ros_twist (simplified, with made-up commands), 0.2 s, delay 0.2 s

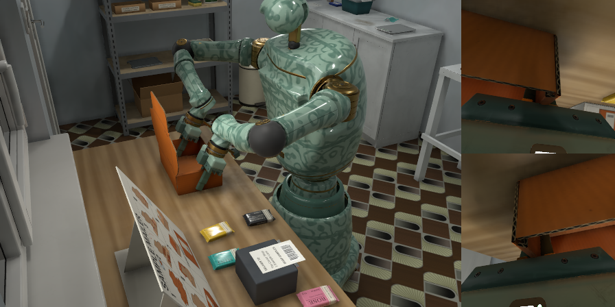R 504 -141 25, 49 0 -87, 2 100 1, 10. L 502 84 22, 47 -1 -88, 2 100 0, 9. Base. Camera 855 1195 827, -33 -79 -51, -92 39 -1

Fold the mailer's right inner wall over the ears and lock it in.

right_twist: {linear: {x: -0.001, y: 0.001, z: -0.008}, angular: {x: 0.01, y: 0.00, z: 0.01}}
right_gripper: {position: 0.009}
left_twist: {linear: {x: 0.000, y: 0.000, z: 0.000}, angular: {x: 0.00, y: 0.00, z: 0.00}}
left_gripper: {position: 0.000}
cmd_vel: {linear: {x: 0.000, y: 0.000}, angular: {z: 0.00}}
